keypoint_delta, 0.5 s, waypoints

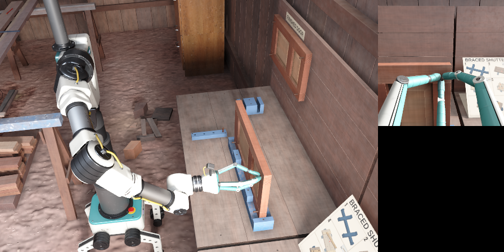R 196 950 892, 100 -1 9, 8 50 -86, 3, tips 0 -7 199, 9 5 199, -7 4 199. Base. Camera 1972, -3 62 79, 100 5 0

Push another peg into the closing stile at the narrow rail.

R500500500499496506500503495t500497500i503502500m497502500 B500500500
